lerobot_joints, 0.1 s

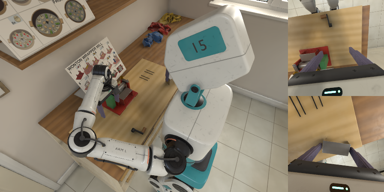R joints -43 77 49 125 -94 100 -125, 300 -439 922, 0 0 -100, -49 -87 0, 119. L joints 108 27 -90 92 -74 97 66, 459 99 1049, 0 0 -100, 0 100 0, 112. Torso joints 352. Base. Camera 33 453 1773, 33 -55 -77, -86 -51 0
{"right_j1.pos": -42.5, "right_j2.pos": 77.4, "right_j3.pos": 49.4, "right_j4.pos": 124.7, "right_j5.pos": -94.3, "right_j6.pos": 100.3, "right_j7.pos": -125.2, "right_grip.pos": 93, "left_j1.pos": 108.0, "left_j2.pos": 26.8, "left_j3.pos": -90.4, "left_j4.pos": 92.2, "left_j5.pos": -73.8, "left_j6.pos": 97.1, "left_j7.pos": 66.2, "left_grip.pos": 87, "t1.pos": 352.4, "forward.pos": 0.0, "left.pos": 0.0, "turn_left.pos": 0.0}

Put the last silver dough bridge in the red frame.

{"right_j1.pos": -42.5, "right_j2.pos": 77.4, "right_j3.pos": 49.3, "right_j4.pos": 124.7, "right_j5.pos": -94.3, "right_j6.pos": 100.3, "right_j7.pos": -125.2, "right_grip.pos": 73, "left_j1.pos": 108.0, "left_j2.pos": 26.8, "left_j3.pos": -90.4, "left_j4.pos": 92.2, "left_j5.pos": -73.8, "left_j6.pos": 97.1, "left_j7.pos": 66.2, "left_grip.pos": 87, "t1.pos": 352.4, "forward.pos": 0.0, "left.pos": 0.0, "turn_left.pos": 0.0}
